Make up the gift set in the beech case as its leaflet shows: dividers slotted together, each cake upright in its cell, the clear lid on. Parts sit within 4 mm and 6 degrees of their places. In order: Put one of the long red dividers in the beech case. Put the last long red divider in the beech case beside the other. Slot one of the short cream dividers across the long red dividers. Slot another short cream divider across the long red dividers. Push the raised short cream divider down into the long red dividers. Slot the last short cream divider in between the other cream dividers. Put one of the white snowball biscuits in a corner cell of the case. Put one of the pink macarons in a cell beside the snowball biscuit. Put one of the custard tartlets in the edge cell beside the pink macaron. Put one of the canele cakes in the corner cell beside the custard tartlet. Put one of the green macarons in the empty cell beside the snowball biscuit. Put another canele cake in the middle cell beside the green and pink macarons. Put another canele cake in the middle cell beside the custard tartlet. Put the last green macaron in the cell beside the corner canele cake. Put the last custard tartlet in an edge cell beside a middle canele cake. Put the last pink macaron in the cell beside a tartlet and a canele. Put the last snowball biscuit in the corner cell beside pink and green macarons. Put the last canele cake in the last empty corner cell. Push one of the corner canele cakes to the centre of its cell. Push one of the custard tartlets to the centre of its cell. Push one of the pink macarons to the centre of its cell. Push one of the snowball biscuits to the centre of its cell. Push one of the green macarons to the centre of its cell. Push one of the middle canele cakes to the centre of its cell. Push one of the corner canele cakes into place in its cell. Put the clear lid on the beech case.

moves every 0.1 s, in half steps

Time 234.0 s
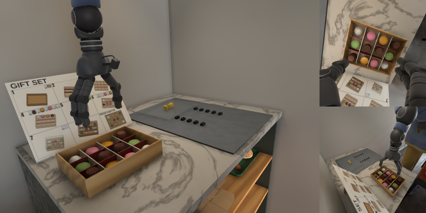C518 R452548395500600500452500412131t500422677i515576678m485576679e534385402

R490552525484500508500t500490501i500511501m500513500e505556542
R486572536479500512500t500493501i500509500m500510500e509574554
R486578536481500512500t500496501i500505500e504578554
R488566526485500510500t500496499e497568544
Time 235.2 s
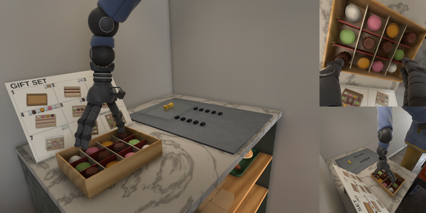C518 R448572403491599485453483414152t500408676i515591678m485590679e532405415

R505502497
R509500496
R511500495t500500501
R513500494
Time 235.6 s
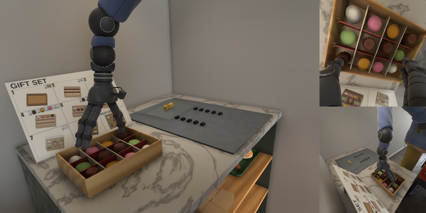C518 R449572403491599485453483414152t500407676i515591678m485590679e533405415

R513500494
R511500495
R508500494
R504498496t500502501
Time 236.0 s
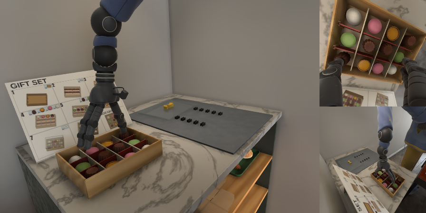C518 R450572402491598485453483413152t500407677i515591678m485590679e534404415

R504488498495502503500
R504478498
R504472498t500503500
R504472498496500502500t500500499
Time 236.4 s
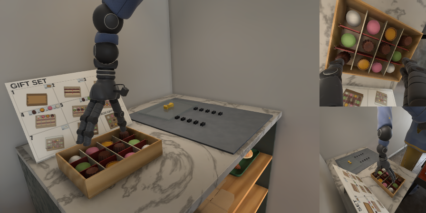C518 R450569402490598483453481414152t500409678i515591678m485590679e536402414

R501482497
R502492499
hold
hold
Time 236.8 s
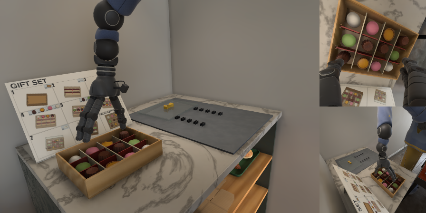C518 R450567402490598482453479414152t500408676i515591678m485590679e538401413

R489496492500504500500
R475494486500508500500
R452494475501522497500
R433496468501532497500
